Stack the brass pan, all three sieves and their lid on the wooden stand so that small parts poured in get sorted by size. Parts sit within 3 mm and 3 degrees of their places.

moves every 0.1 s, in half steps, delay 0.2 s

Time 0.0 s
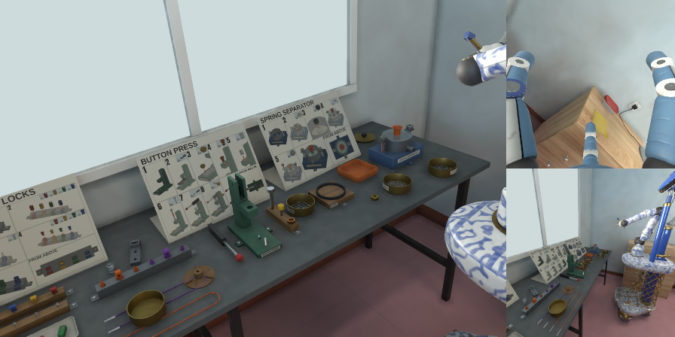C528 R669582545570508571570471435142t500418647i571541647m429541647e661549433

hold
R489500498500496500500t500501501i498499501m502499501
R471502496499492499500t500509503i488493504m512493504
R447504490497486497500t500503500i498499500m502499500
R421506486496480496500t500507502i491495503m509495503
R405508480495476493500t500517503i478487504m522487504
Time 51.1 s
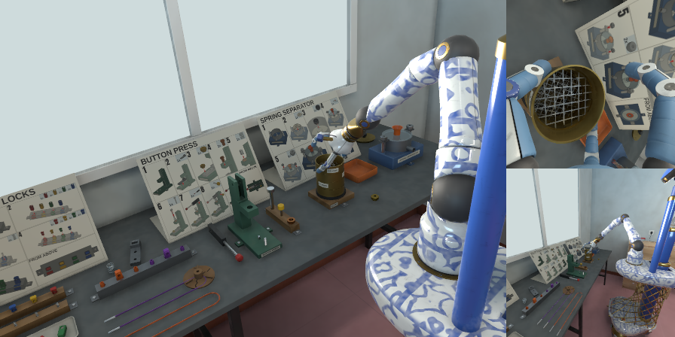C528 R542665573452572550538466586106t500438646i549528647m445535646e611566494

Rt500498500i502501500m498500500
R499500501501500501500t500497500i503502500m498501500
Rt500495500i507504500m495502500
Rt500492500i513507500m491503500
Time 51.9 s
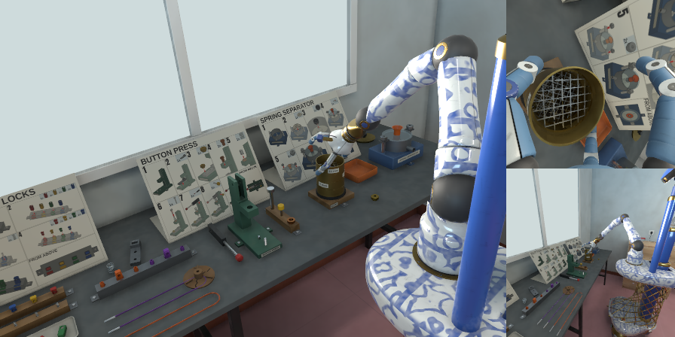C528 R542665573452572550538466586130t500427646i562536647m436538646e610566494

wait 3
R503498500
R504496501501502501500t500503500i498499499m503498500
Rt500509500i494497499m508495500
Rt500509501i497498500m503498501
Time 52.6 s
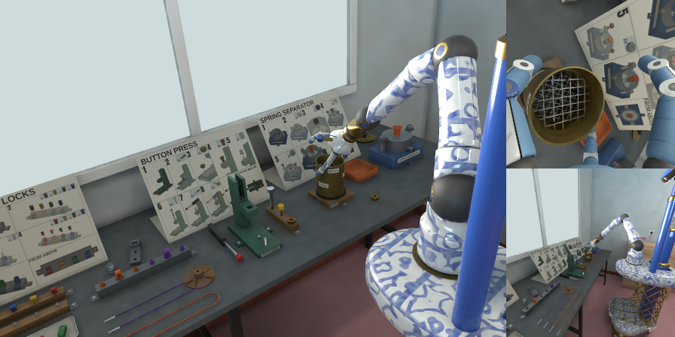C528 R542665573452572550538466586129t500427646i563536647m437537646e611566494

Rt500509501i488493502m513493502
Rt500520501i472484501m529483500
R500498500t500533497i456475493m545474492
Rt500537496i460477490m544471490
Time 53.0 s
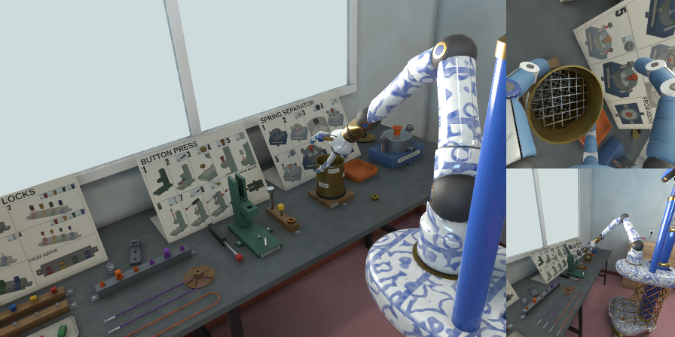C528 R543665573452571551539465585115t500436647i557533647m443533647e610565493

R500492500t500537495i473484488m538466487
R500486500t500532495i497499498m521463492
R500478500t500523498i515509506m507463496
R504472501t501515499i526515509m499470499
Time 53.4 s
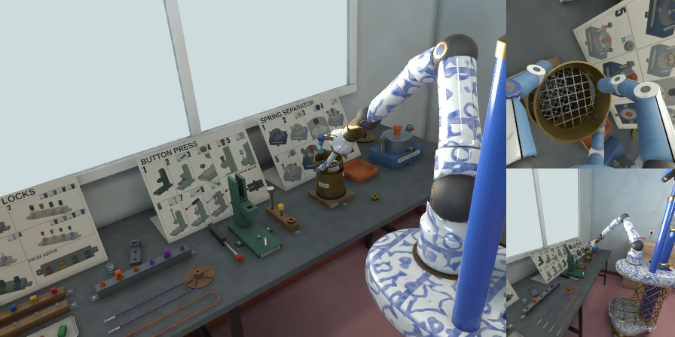C528 R543664573452571551539465585070t500440647i511506638m462542646e611565493

R520476499500500497500t501511500i524513506m501475500
R540486498498500496500t501509500i517510502m505482500e562518491
R559492497497498497500t501508501i511507501m508486501e586530491
R572494497496498499500t500507501i508505500m508488501e588532485
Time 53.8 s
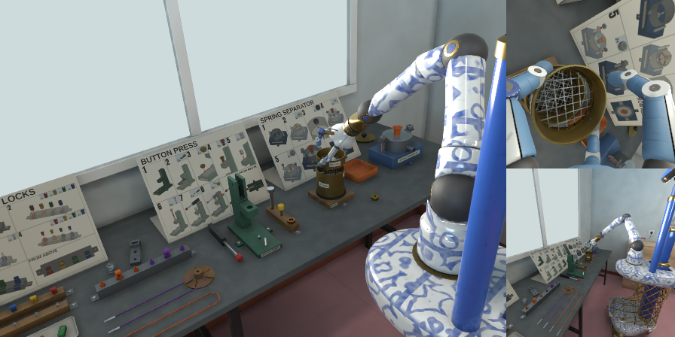C528 R546659573453572551538465585094t500440646i535520647m446535646e620566490

R559496497497500497500t500506501i506504500m508490501e567526485
R537498498497500497500i505503500m507491501e542518489
R518500500t500506501i504502500e520510496
Rm507492501e507504498
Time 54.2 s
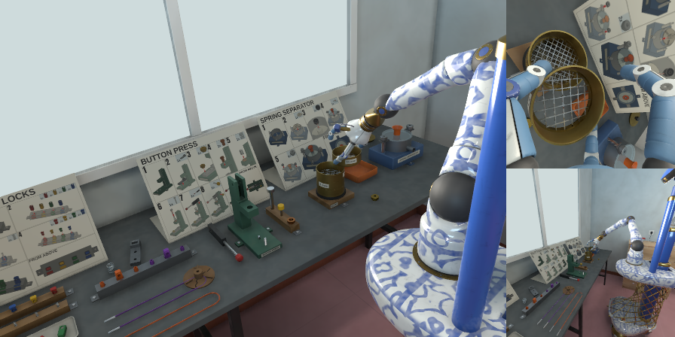C528 R559658573454574549537466586103t500438646i545526647m445535646e635571487

Rt500505500i502501500
hold
R496498499i502501500m506493501
R482500500499500499500
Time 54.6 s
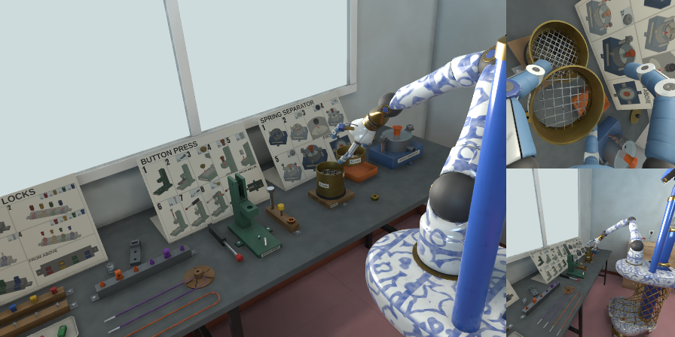C528 R561658573454575548537467587106t500438647i548528647m445534646e635572487

R463504499497502497500
R445508496496504496500
R432508493494504498500
R440510498496502499500
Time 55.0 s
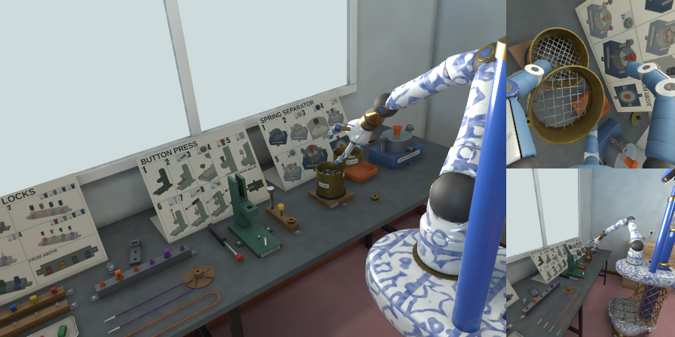C528 R555659572456576548538468587106t500438646i549529647m445534646e627569490

R456512504497502497500
R474514509
R485514511
R493510507
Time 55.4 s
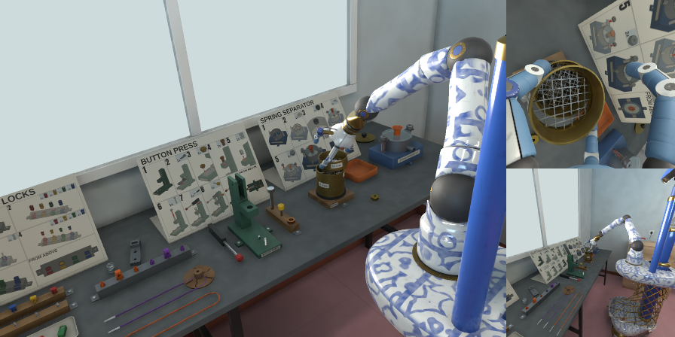C528 R543662572458578546539470587107t500438646i549529647m445534646e616568494

R496504504501500501500
R497502503504500504500
R499502501506500505500
R500502500506500505500
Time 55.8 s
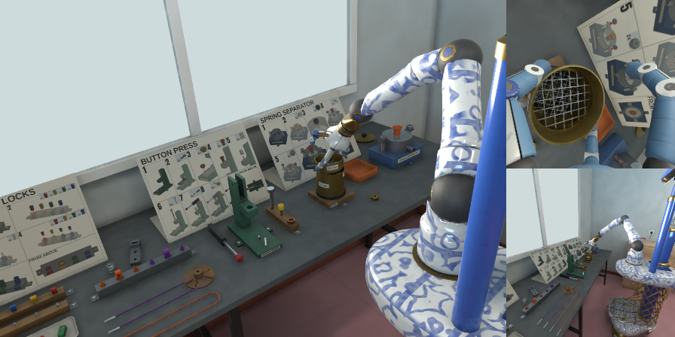C528 R541664574457577547539469587107t500438646i549529647m445534646e614568495

R501502499506500505500
R501502499506500505500
R503504497504500504500
R501504496504500504500
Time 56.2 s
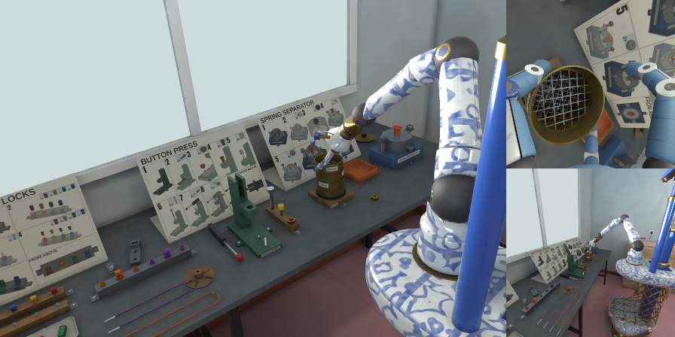C528 R542664574454573550540467585107t500437646i549529647m445534646e610566494

R503502497504500504500e464486492
R501502499503500503500e473490495
R500504500t500504501m505495501e486496498
Rt500501500m502498500e493500499
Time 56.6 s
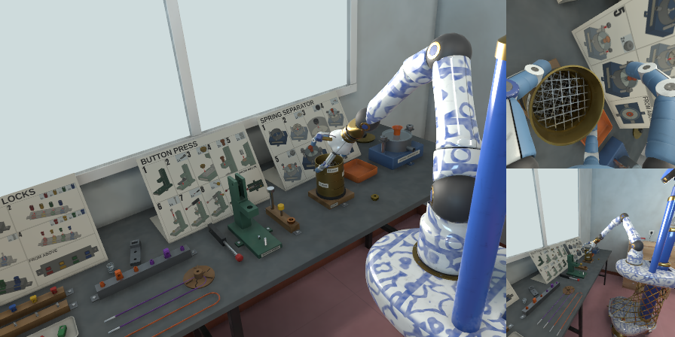C528 R542665573452570552541466585107t500438646i549529647m445534646e605564492

R500502500t500499500m499500500
Rt500498500i501501500m498500500
Rt500498500i502501500m498500500
Rt500497500i503502500m498500500
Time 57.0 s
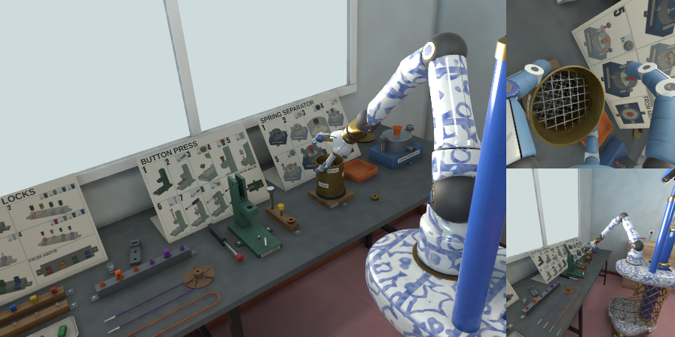C528 R542665573451570552541466584107t500437646i549529647m445536646e603563492

Rt500495500i507504500m495502500
Rt500491500i512507500m492503501
Rt500493500m493502500
Rt500496500m498499500
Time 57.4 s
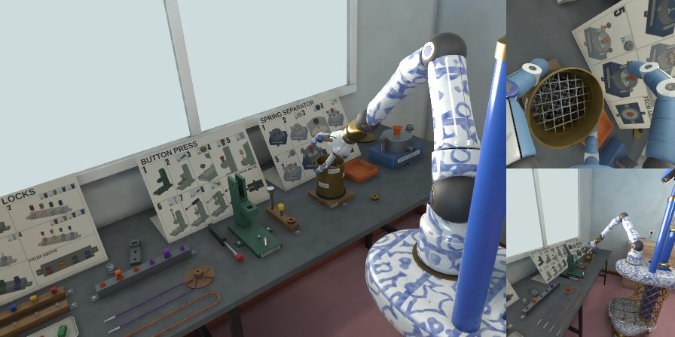C528 R542665573451570552541466584117t500433646i554531647m441537646e603563492

Rm501498500
Ri501500499
hold
hold
R500486500
